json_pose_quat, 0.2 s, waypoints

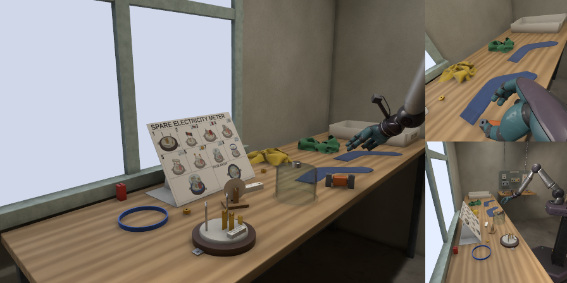R 672 -15 163, 41 61 -68, 80 -60 -5, 42, tips 15 18 124, 23 75 126, 6 75 125, -10 40 66, -21 39 60. Base. Camera -323 710 439, 95 -21 -21, -21 -98 -2
{"arm": {"position": [0.672, -0.015, 0.163], "rotation": [0.199, -0.823, -0.403, -0.348], "gripper": 0.042, "thumb": [0.015, 0.018, 0.124], "index": [0.023, 0.075, 0.126], "middle": [0.006, 0.075, 0.125], "ring": [-0.010, 0.040, 0.066], "little": [-0.021, 0.039, 0.060]}, "base": [0.000, 0.000, 0.000]}

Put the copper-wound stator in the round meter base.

{"arm": {"position": [0.695, -0.010, 0.098], "rotation": [0.170, -0.818, -0.469, -0.286], "index": [0.023, 0.075, 0.125], "little": [-0.021, 0.039, 0.059]}}
